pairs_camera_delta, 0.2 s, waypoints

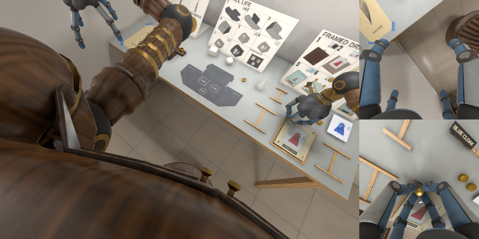R 598 -7 773, 0 43 90, 63 70 -33, 22, tips 0 -21 179, 22 0 179, 0 21 180, -20 0 180. L -358 -401 653, 0 43 90, 89 41 -20, 195, tips 0 110 179, 110 0 179, 0 -110 179, -110 0 179. Base. Camera 734, 0 -43 -90

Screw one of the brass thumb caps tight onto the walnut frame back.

R: position x=+0 y=+0 z=+0 rotation rx=-0.1 ry=-10.3 rz=-21.7 grip=+3 thumb thumb_x=+0 thumb_y=-2 thumb_z=+0 index index_x=+1 index_y=+0 index_z=+0 middle middle_x=+1 middle_y=+1 middle_z=+0 ring ring_x=-2 ring_y=+1 ring_z=+0 | L: position x=+0 y=+0 z=+0 rotation rx=+0.0 ry=+0.0 rz=+0.0 | base forward=+0 left=+0 turn_left=+0.0
